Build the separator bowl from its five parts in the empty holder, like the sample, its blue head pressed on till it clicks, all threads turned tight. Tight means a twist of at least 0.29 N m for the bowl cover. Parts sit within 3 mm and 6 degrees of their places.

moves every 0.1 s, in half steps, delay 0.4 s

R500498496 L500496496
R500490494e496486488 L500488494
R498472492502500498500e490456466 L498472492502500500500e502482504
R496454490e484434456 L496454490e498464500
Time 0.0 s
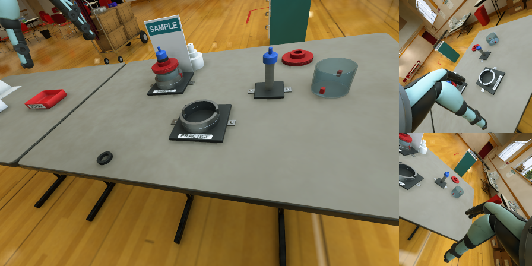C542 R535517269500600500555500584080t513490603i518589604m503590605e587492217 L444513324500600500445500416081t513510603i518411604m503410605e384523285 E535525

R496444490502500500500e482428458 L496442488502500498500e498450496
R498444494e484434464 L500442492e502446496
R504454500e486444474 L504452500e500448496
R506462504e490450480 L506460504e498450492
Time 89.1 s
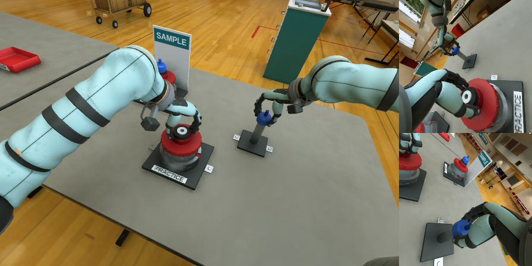C545 R557586353500600500452500588033t513517604i518563605m503564605e619527281 L499585333498600503413500451048t513491605i518431606m504431605e433568272 E476532

R498448496 L481448491500494500500
R498434496 L449442485500486498500
R498430498 L421446476500478498500
R496428498 L404458473498474498500
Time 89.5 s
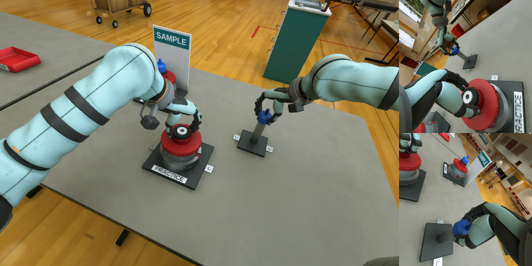C545 R557585354500600500452500588032t513518604i517562605m503564605e619527281 L499584333498600503413500451048t513491605i518431606m504431605e433567272 E476532

R496430496 L398468472498472498500
R496428496 L396470472498470498500
R475438491500494500500 L396470470496470500500
R441454481500482500500 L396470470496470500500e428484458
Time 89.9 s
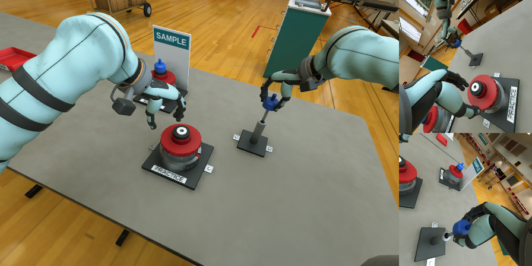C545 R557571354500600500452500588032t513518604i517562605m503564605e619526279 L487572329499600503419501441048t513491605i518431606m504431605e423562270 E476532

R414472475500474500500t501527490 L396470472496472500500e433486454
R400484470500472500500e466480544 L396472472496472500500e437482449
R394490468500470500500 L412482475498476500500
R394490468500470500500t503529489i500480494m500489497 L441502481498484500500
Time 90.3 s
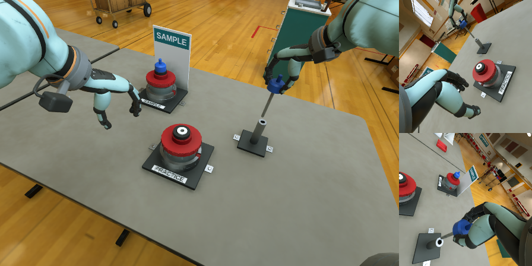C545 R553557352500600500449500586032t513518604i517562605m503564605e618525281 L465566322499600502435501424048t513491605i518431606m504431605e405559262 E476532

R396494468500470500500t504533487i500477493m500488497 L467512490498490500500
R396494468500468502500t505537483i499475491m501486495
R396492468500468502500t505538482i498474490m501485495e441480549
R398492468500470502500t506542480i498470489m501481494e435480548
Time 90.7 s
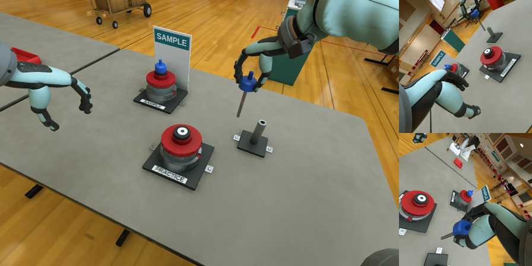C545 R532555345500600500431500573032t512518604i517562605m503564605e612521289 L446563316500600501450501414048t513491605i518431606m504431605e392556251 E476532

R412500473500476502500e440488541
R443514481500484502500
R471516490500490500500i495474489
R492508494t507539483i494478492m500483495
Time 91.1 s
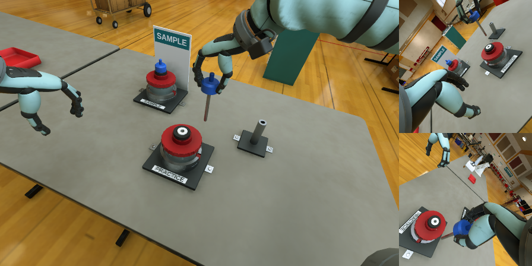C545 R509553337500600500416500555031t512519604i517562605m503564605e600517299 L443564315500600500452500412048t513491605i518431606m504431605e389557247 E476532

R500500496500500502500t507532488i493483494m500485496
Rt508527491i494486495m500487496
Ri497485495
Rt506527492m501488497
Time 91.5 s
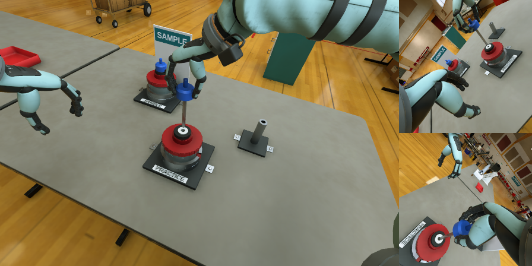C545 R499556334501600500411501545029t509518604i524557605m504563605e591515305 L444564315500600500452500412048t513491605i518431606m504431605e390557247 E476532

Rt503527491i498483495
R502498500t503530489i498481494m501488496
Rt502531489 L502498498
R502496498t502532488i498480494m501487496
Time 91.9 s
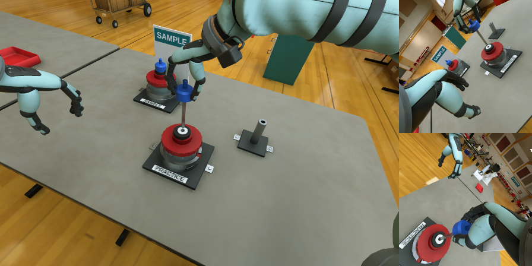C545 R499556333500600500411500545031t513518604i519560605m503563605e591516305 L444564315500600500452500412048t513491605i518431606m504431605e390557247 E476532

hold
hold
hold
R500500496502500500500
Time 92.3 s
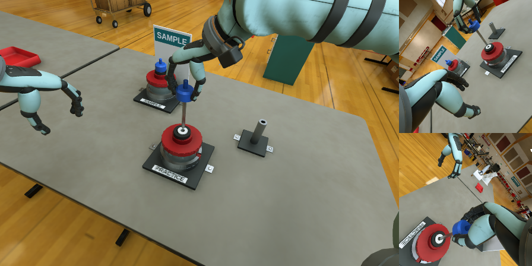C545 R499556334500600500411500545031t514518604i519560605m503562605e591516305 L444564315500600500452500412048t513491605i518431606m504431605e390557247 E476532

R500504494504500500500
R500508494
R500508496
R500506498
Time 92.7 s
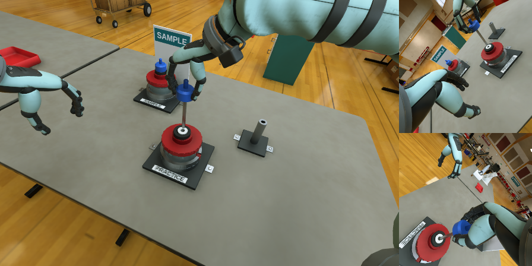C545 R499556334500600500411500545031t514518604i519560605m503562605e591516305 L444564315500600500452500412048t513491605i518431606m504431605e390557248 E476532

R500506498
R500506496
R500506498
R500502498
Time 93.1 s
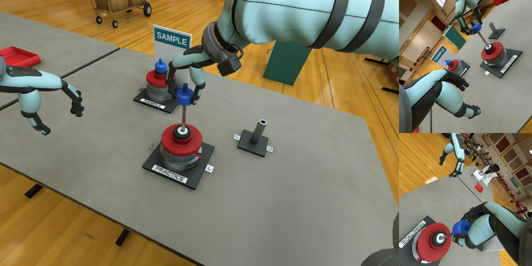C545 R499559333500600501411499545031t514518604i519560605m503562605e592516305 L444564315500600500452500412048t513491605i518431606m504431605e390557248 E476532

hold
hold
R500510496
R498524498
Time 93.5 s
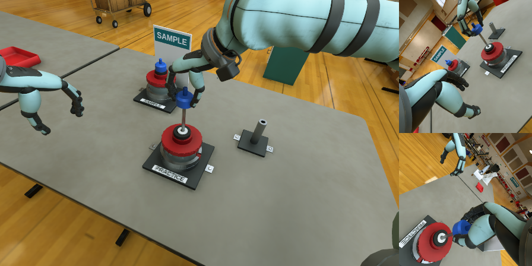C545 R499560333500600501411499545031t514518604i519560605m503562605e592517305 L444564315500600500452500412048t513491605i518431606m504431605e390557248 E476532

R498534498t501532488m501486495
R500540498 L500496498
R500542498
R500544498
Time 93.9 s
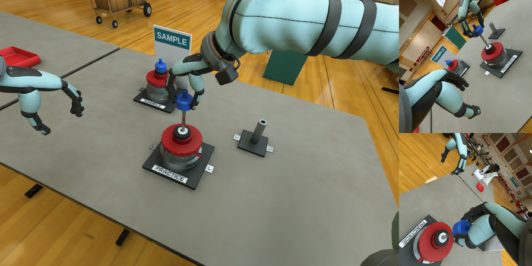C545 R499563333500600501411499545031t514518604i519560605m503562605e592517306 L444564315500600500452500412048t513491605i518431606m504431605e390557248 E476532

R500548498t504536485i498477492m502484494
R502552500500500500500t506540482i498474490m501484495
R502546502t506543478i498472488m501483494
R502536500t506543479
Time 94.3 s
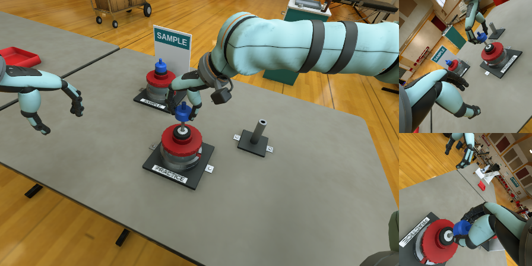C545 R498571334499600502411499545031t512518604i519560605m503563605e592520307 L444564315500600500452500412048t513491605i518431606m504431605e390557248 E476532

R502528500
R500520500i495474489
R500514498t508541481i494477491m501483495
R500508500t508540482i496478492m501484495
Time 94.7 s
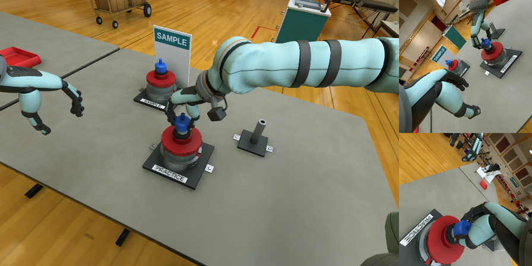C545 R498580334500600502411499545030t512518604i521559605m502563605e591524309 L444564315500600500452500412048t513491605i518431606m504431605e390557248 E476532

R502502502t509539483
R502496502t508538483m501485495
R502492500t508537484i497478492
R502490500
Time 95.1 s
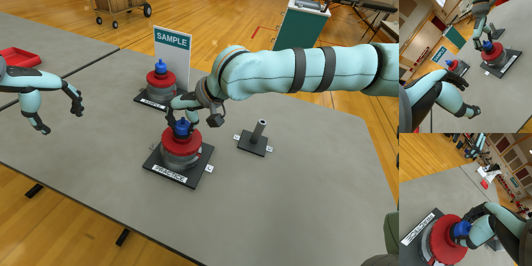C545 R498582334499600502411499545030t509518604i519559605m502563605e591525310 L444564315500600500452500412048t513491605i518431606m504431605e390557248 E476532

R500490498t507537485m501486496
hold
hold
hold
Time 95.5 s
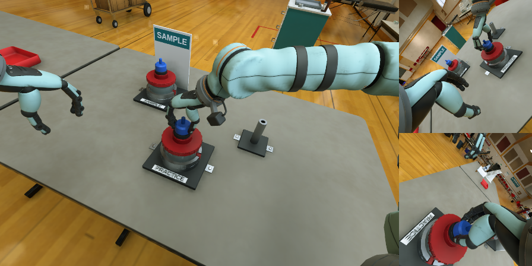C545 R498581333500600501411499545030t511518604i519559605m502563605e591525309 L444564315500600500452500412048t513491605i518431606m504431605e390557248 E476532

Rt504535486i500479493m502487496
R498496496
R498498496
R500500496t503527491i500484495m502490497
Rt501509498i500494499m501497499
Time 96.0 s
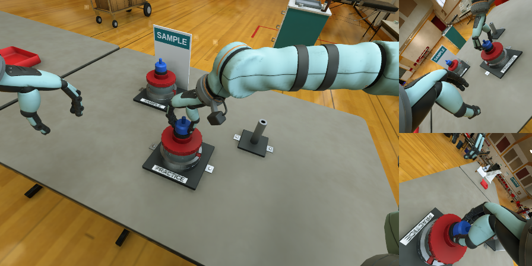C545 R498581333500600502411499545031t513518604i517560605m501562605e591524309 L444564315500600500452500412048t513491605i518431606m504431605e390556247 E476532

Rt500499500i499500500m500501500
R500498498t500499500i499501500
Rt500498500i499501500m500501500
Rt500498500i499502500m500502500
